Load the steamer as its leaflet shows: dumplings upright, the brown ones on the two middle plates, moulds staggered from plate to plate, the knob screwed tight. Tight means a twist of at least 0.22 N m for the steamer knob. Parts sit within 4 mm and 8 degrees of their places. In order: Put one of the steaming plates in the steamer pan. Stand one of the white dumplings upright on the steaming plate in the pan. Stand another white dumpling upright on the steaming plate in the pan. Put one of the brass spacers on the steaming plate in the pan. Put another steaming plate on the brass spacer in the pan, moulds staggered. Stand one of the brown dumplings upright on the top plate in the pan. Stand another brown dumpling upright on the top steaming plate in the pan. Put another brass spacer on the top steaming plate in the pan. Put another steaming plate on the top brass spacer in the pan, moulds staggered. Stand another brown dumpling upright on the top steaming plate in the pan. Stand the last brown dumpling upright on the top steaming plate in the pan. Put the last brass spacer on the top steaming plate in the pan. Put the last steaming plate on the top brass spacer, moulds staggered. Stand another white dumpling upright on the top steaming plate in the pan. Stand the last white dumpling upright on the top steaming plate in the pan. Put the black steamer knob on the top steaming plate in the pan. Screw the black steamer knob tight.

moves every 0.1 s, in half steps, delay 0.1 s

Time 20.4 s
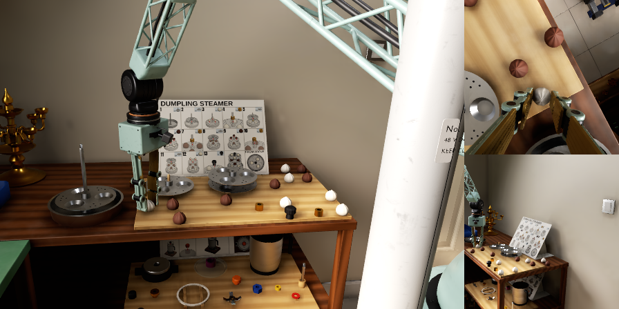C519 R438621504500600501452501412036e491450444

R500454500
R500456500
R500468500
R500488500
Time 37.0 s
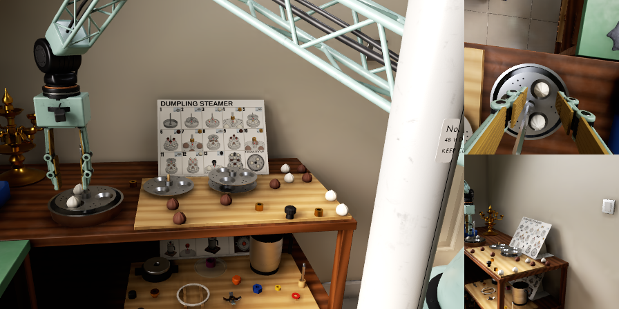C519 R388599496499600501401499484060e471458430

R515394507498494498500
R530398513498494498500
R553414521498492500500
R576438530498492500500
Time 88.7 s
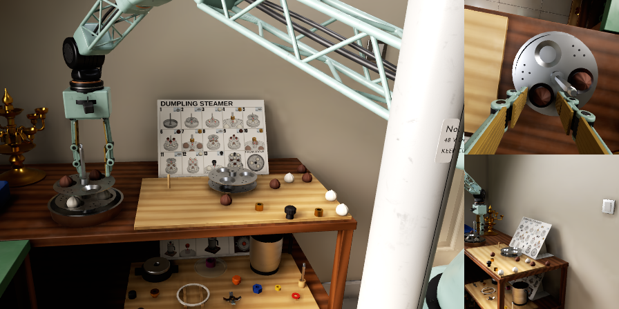C519 R396603519500600500402500480060e475472444

R525406521500494500500
R548418537498494500500
R568442552498496500500
R581476561498496500500
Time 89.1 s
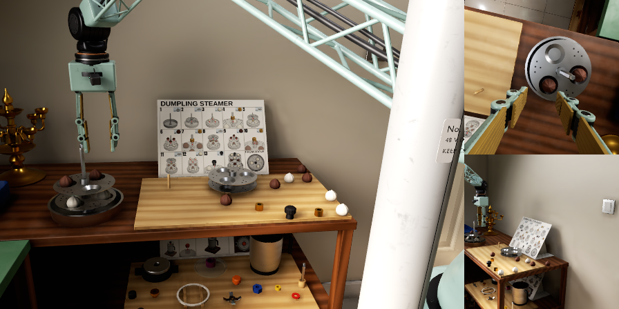C519 R402584524500600501403500476060e481461443

R584500563498494500500
R586520566498494498500
R589526562500494498500
R592528553500494498500
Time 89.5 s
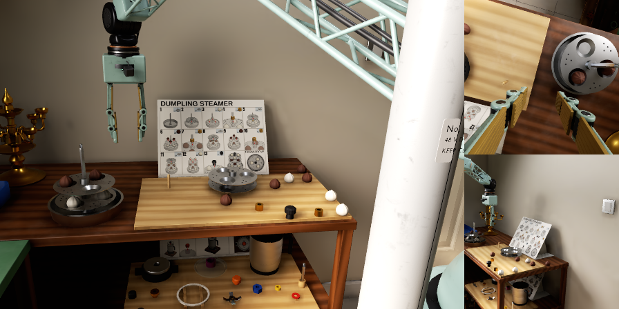C519 R423583539499600500404499472060e494459454

R596528541500496498500
R601530528502496498500
R604528510502494498500
R603526492500494498500
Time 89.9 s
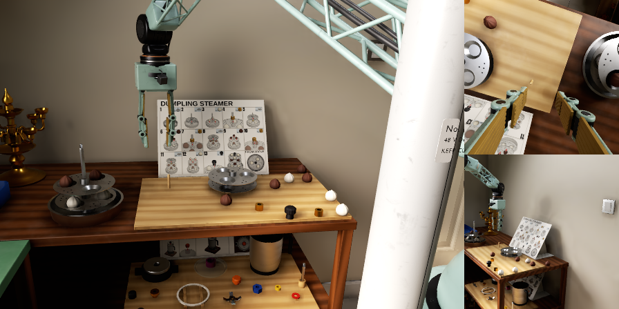C519 R445590547499600500405499468060e506454459

R601528477500496498500
R598528462500496498500
R594524451500494498500
R587526442498494498500
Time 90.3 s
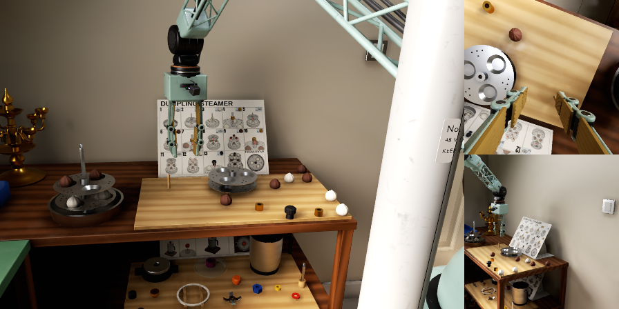C519 R467597541499600501407499464060e517442457

R586524438499494496500
R584528438499494496500
R580532439496496497500
R567534451496496497500
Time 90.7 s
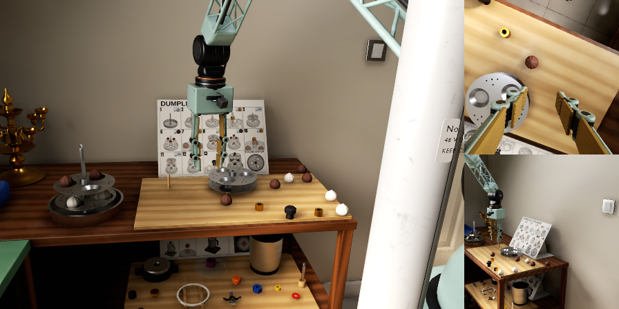C519 R483602529499600502408500460060e524434454

R551536462496494497500
R530532477
R516526489
R505514495
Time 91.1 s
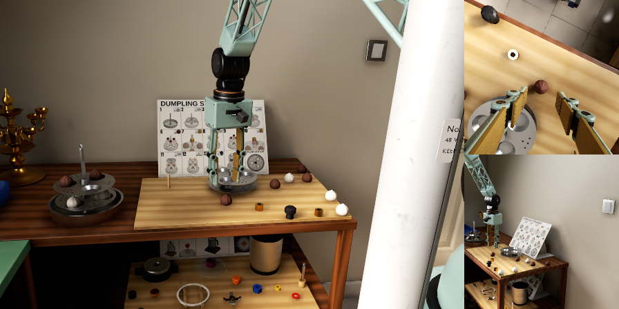C519 R496610521499600501410499457060e528433455

hold
hold
R500522500
R500542500
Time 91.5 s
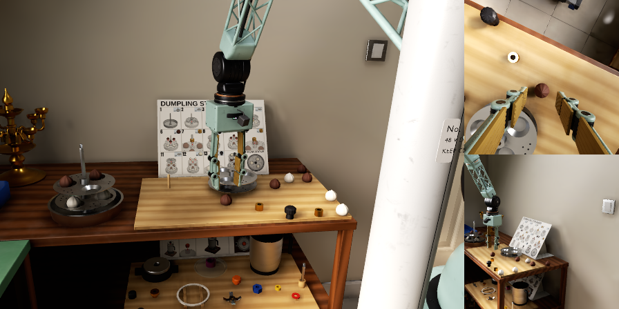C519 R496612520499600500410500457060e528434456

R498552500
R498544500
R500534498
R502520500
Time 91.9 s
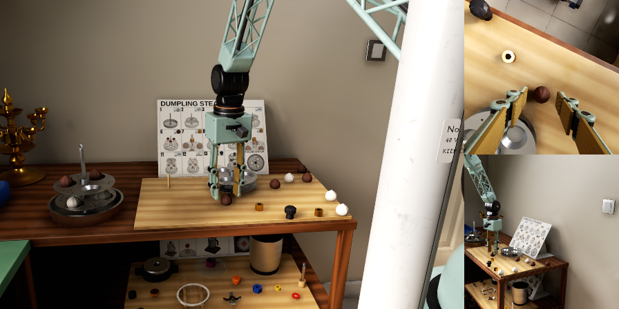C519 R496622520500600499410500457060e525441460

R500506500
hold
hold
hold
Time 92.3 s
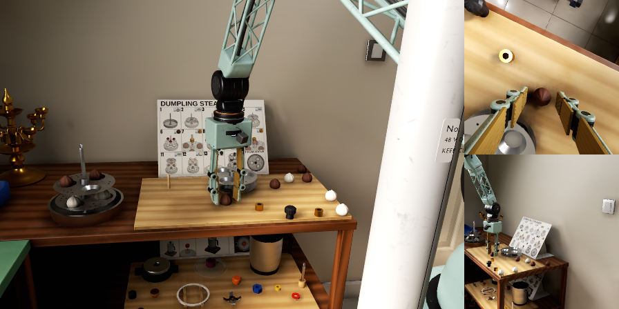C519 R496624520500600500410500457060e525442460

R500502500500498500472
hold
R500500500
hold
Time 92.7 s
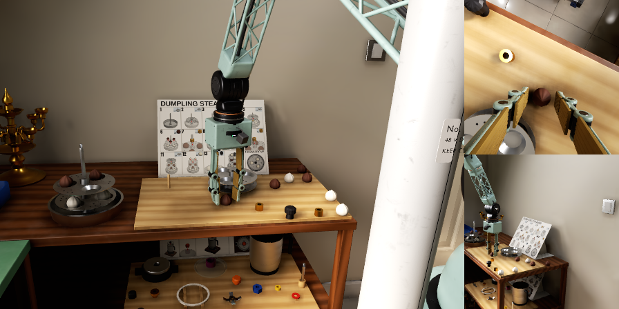C519 R496624520500600500410500456049e525442460

hold
hold
R500498500500500500494
R500488500
R500476500
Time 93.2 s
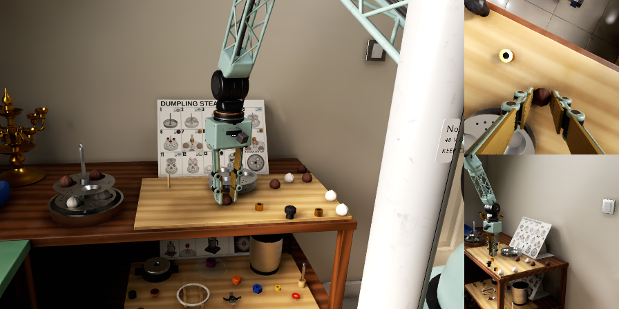C519 R496623520500600500410500456036e525441460

R500460500
R500452500
R500456500
R500470500
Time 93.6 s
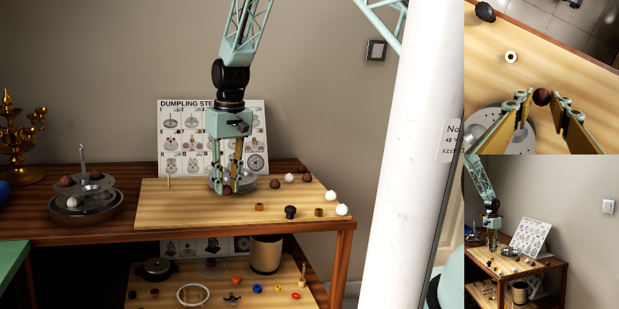C519 R496615520499600501410500456036e527436457

R500486500
hold
hold
hold
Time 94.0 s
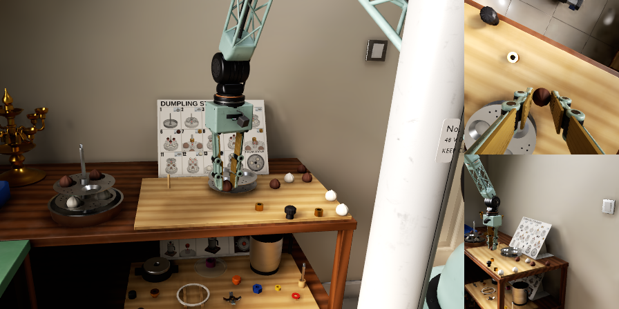C519 R496612520500600500410500456036e528434455

R473494493
R443490488
R418486482500498498500
R404486477
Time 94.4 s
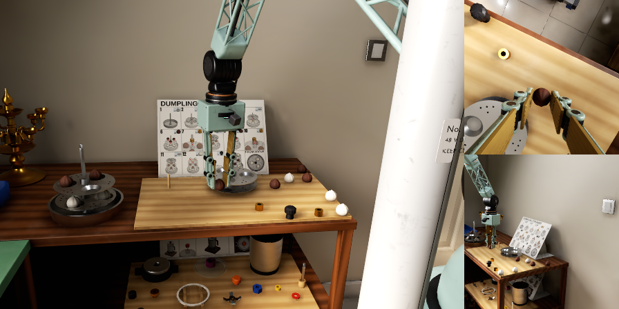C519 R485610518500600500410500456036e521434452

R399484476500498500500
R399484476
R399484476500498502500
R399484476
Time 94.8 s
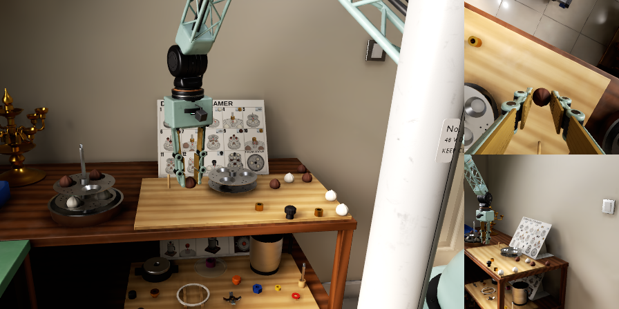C519 R463606512502600500411501455036e508436446

R400484479501498504500
R401484477499498504500
R399484476499498504500
R398486478
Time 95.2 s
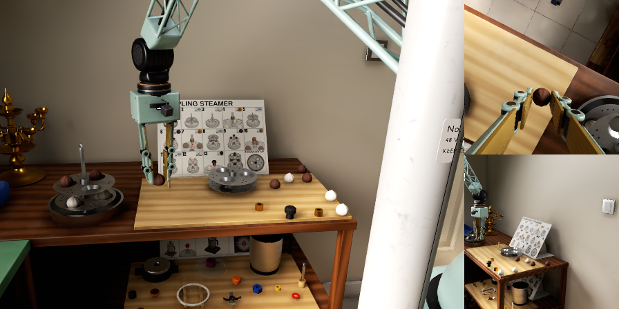C519 R440603507501600500411501454036e497440440

R400484479500498502500
R399484476
R399488476502498502500
R403490477501496504500
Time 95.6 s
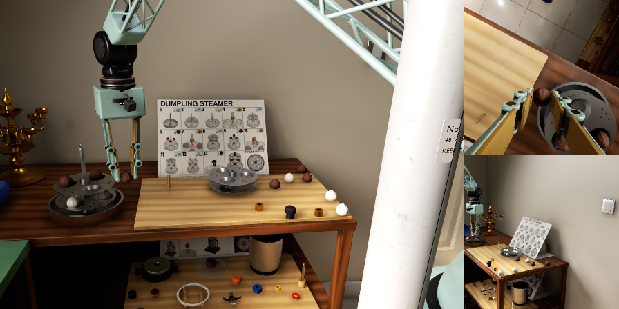C519 R421600502502600500412501453036e488444436

R410494480
R422504482
R449520489
R474536496
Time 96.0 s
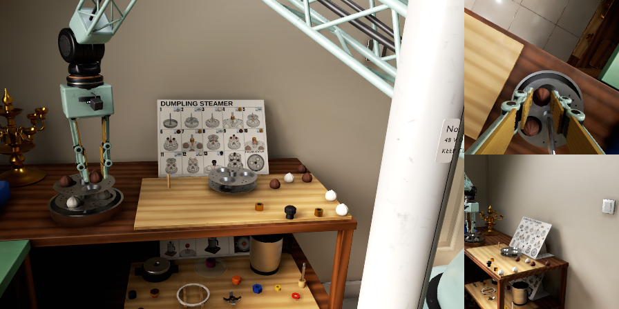C519 R401600498502600500413501451036e476454432

R492534501
R500524500
hold
R502502500
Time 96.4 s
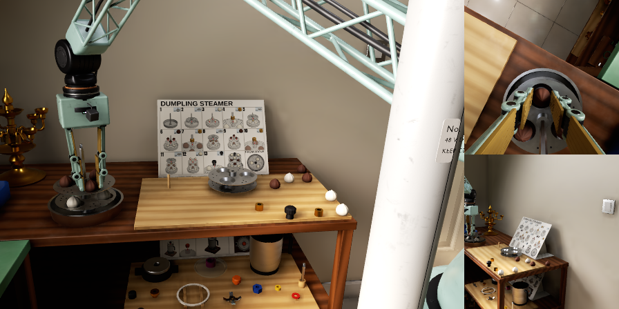C519 R400606498500600500413500451036e475456433

hold
hold
R500500500500500500518
R500500500
hold
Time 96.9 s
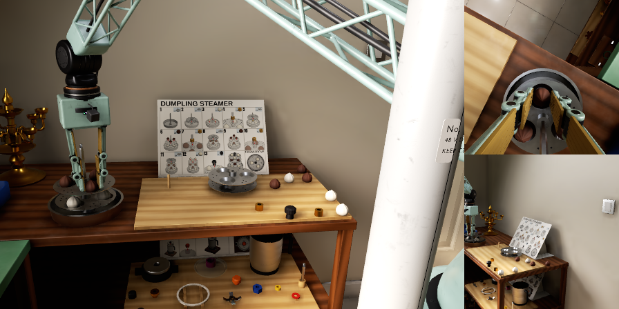C519 R400605498500600500413500451039e475456433

hold
R500496500
R502472500
R504444501
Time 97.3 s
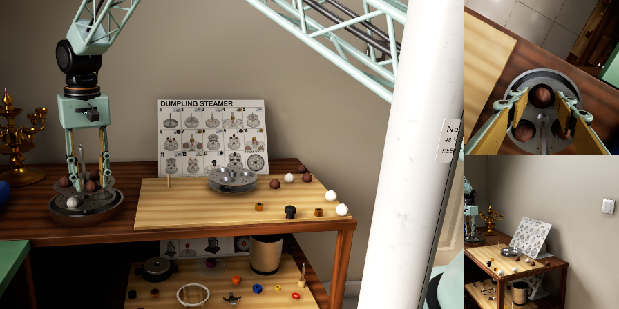C519 R400605498500600500413500451055e475456433

R514418500
R528408503
R554418505
R576440509
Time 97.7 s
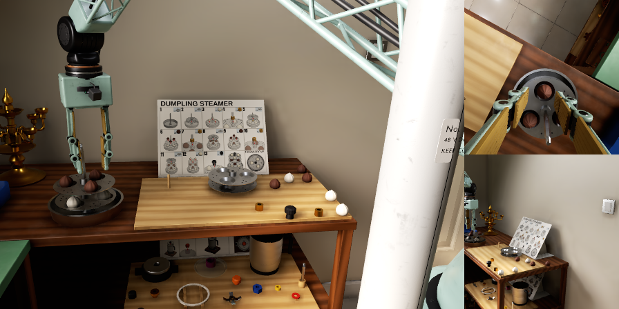C519 R403589498499600501413500451055e481445430

R594470510
R602494512
R603512512
R603522514
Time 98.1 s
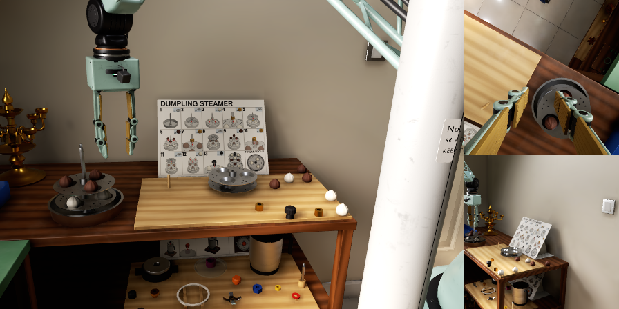C519 R423581500498600501413499451055e494432430

R603524514499500496500
R602526512
R602524512
R602524512
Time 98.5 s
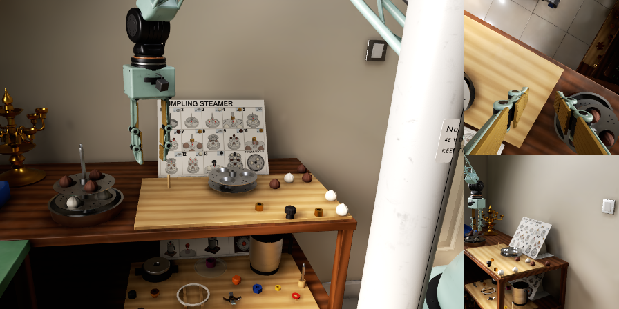C519 R448587503499600500413499451055e508425434

R602526512
R602524512
R603524512
R602524512
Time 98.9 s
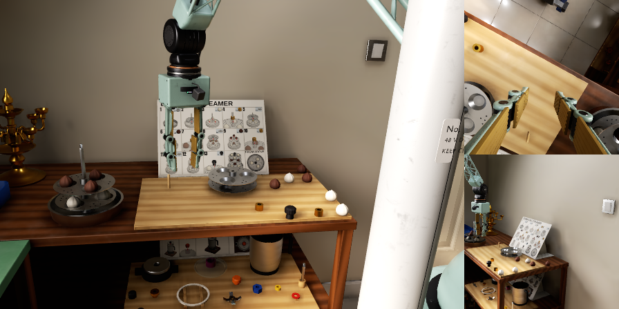C519 R471593506499600500413499451055e519422439

R602524512
R602526512
R600526511
R600526511
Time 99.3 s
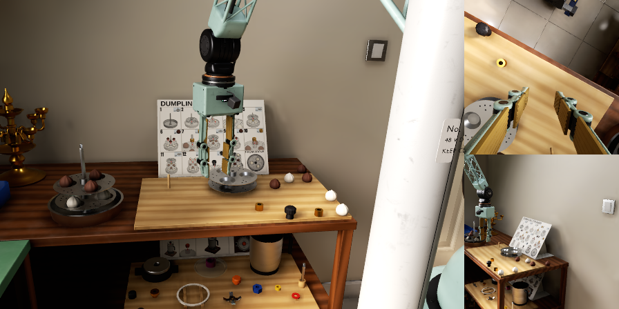C519 R493598509499600500413499451055e530421444

R598530511
R593534512
R578536509
R560534506
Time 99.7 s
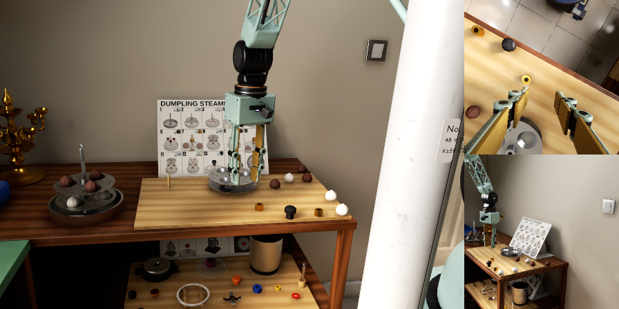C519 R514605512499600500413499451055e541423451

R534530504
R516522503
R504512501
hold
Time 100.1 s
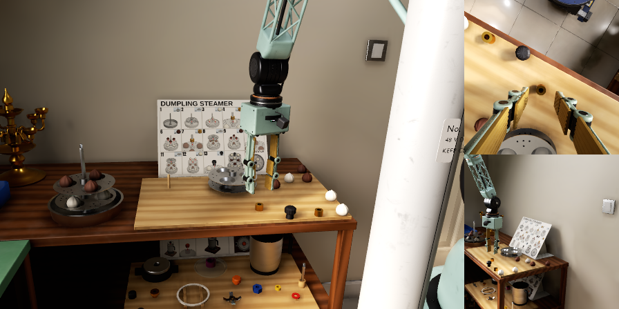C519 R521611512499600500413499451055e543426454

hold
hold
R500522500
R500544500
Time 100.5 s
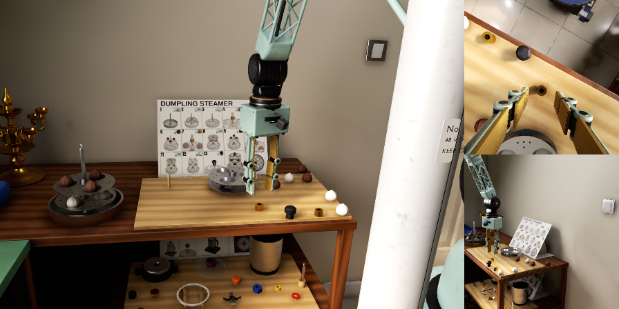C519 R521611512500600500413500451055e542426454

R500554502
R500548498
R500536500
R500522500
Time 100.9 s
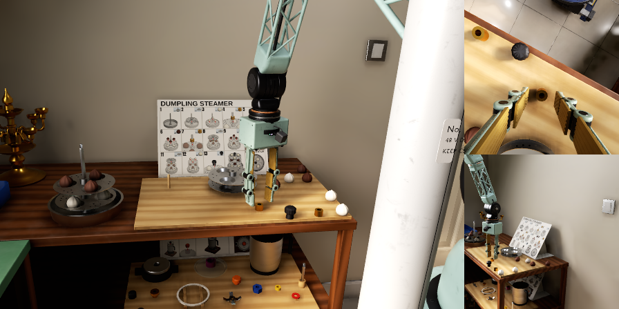C519 R521622512500600500413500451055e540433460

R500508500
hold
hold
hold
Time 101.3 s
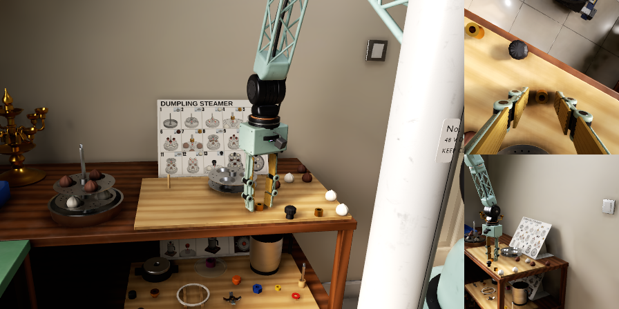C519 R521625513500600500413500451055e540435462

R500500500500500500463
hold
hold
hold
hold
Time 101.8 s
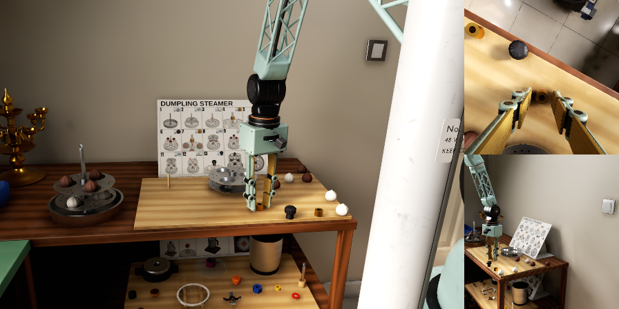C519 R521625513500600500413500451029e540435461

hold
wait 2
R500494500
R500482500500500500490
R500468500
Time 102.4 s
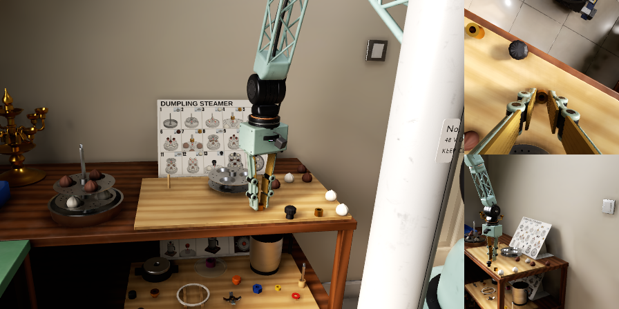C519 R521624513500600500413500451024e540434460

R500456500
R500454498
R500462498
R500478500
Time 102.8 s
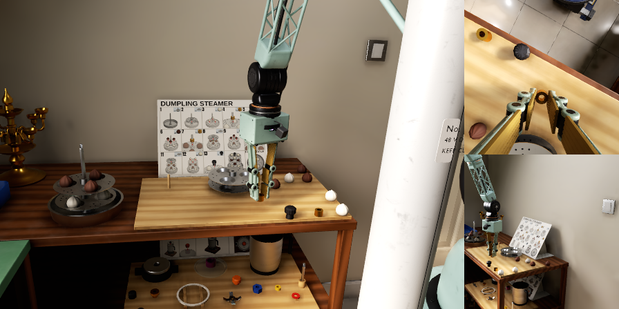C519 R521615512500600501413500451024e541429456

hold
hold
hold
hold
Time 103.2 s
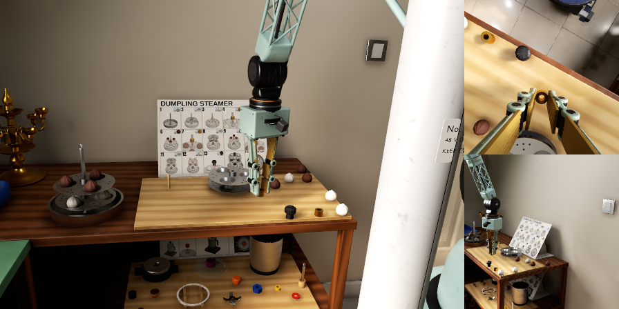C519 R521613512500600500413500451024e542427455

R472490499500492500500
R441480498500486500500
R417470498500484498500
R405468498500486500500
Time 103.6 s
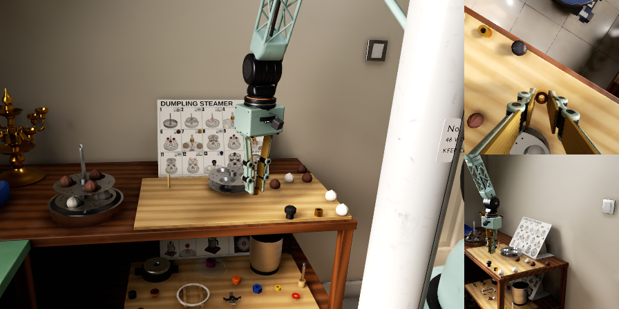C519 R515610512500600500415500447024e539426453

R399466497500486502500
R399466497500484502500
R399466497499484504500
R399466497499486504500
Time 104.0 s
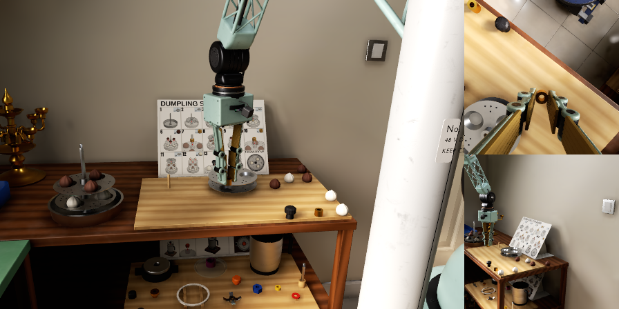C519 R494603511502600500422501437024e526426447

R399466497499484504500
R399466497500484502500
R399466497502486502500
R399466497502486502500
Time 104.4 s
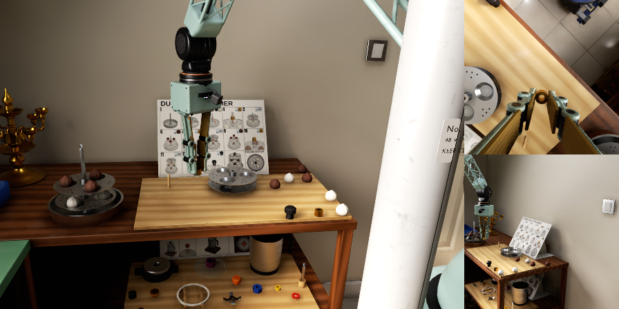C519 R468594510502600500431501427024e513427440

R399466497499484504500
R399466497499484504500
R401466497499484504500
R399466495502486502500
